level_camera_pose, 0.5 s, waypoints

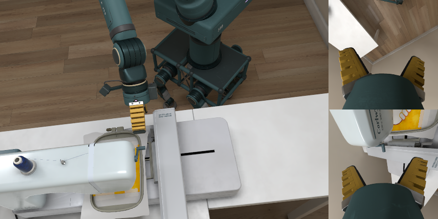R -123 703 369, 5 81 -59, -7 59 80, 87. L 443 571 770, 0 100 0, 64 0 77, 87. Camera 1007, -7 86 50, 100 8 0
R469676342505581441493559580087 L611643442500600500564500577087

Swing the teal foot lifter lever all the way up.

R470686335505578438493562578033
